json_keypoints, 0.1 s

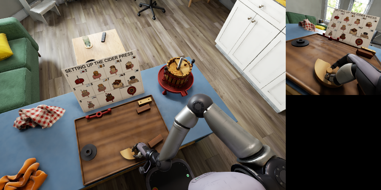R 318 208 41, 2 57 -82, 100 -2 0, 6, tips 13 25 104, 13 51 105, 6 37 53, -8 35 48. Base. Camera 208 200 850, 46 -18 -87, -36 -93 0
{"arm": {"points": [316.4, 139.5, 139.1, 305.3, 208.4, 40.7, 331.2, 207.8, 40.8], "thumb": [12.7, 25.4, 104.5], "index": [13.1, 50.7, 105.5], "middle": [5.9, 37.3, 53.1], "ring": [-8.3, 34.6, 47.5]}, "base": [0.0, 0.0, 0.000]}

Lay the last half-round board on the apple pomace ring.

{"arm": {"points": [316.0, 138.7, 146.7, 307.9, 207.6, 48.3, 327.9, 207.1, 48.4], "thumb": [14.7, 37.4, 100.5], "index": [14.3, 39.7, 102.2], "middle": [5.9, 38.2, 52.1], "ring": [-8.3, 35.6, 46.5]}}
